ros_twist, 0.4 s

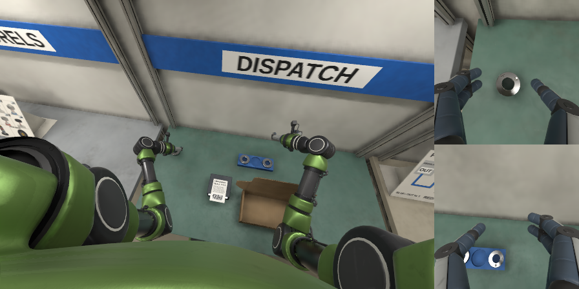R 601 -232 1114, 75 0 -67, 13 -98 14, 72, tips 0 -45 146, 12 44 146, -12 44 147. L 518 364 937, 55 8 -83, 0 -100 -10, 84, tips 0 51 145, 12 -50 146, -12 -50 147. Base. Camera 99 13 1779, 49 9 -86, 19 -98 0

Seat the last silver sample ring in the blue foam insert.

right_twist: {linear: {x: 0.000, y: 0.000, z: 0.000}, angular: {x: 0.00, y: 0.00, z: 0.00}}
right_gripper: {position: 0.072}
right_thumb: {thumb_x: 0.000, thumb_y: 0.000, thumb_z: 0.000}
right_index: {index_x: 0.000, index_y: 0.000, index_z: 0.000}
right_middle: {middle_x: 0.000, middle_y: 0.000, middle_z: 0.000}
left_twist: {linear: {x: 0.005, y: -0.004, z: -0.106}, angular: {x: 0.00, y: 0.00, z: 0.00}}
left_gripper: {position: 0.056}
left_thumb: {thumb_x: 0.000, thumb_y: -0.044, thumb_z: -0.005}
left_index: {index_x: 0.000, index_y: 0.036, index_z: -0.003}
left_middle: {middle_x: 0.000, middle_y: 0.031, middle_z: -0.003}
cmd_vel: {linear: {x: 0.000, y: 0.000}, angular: {z: 0.000}}
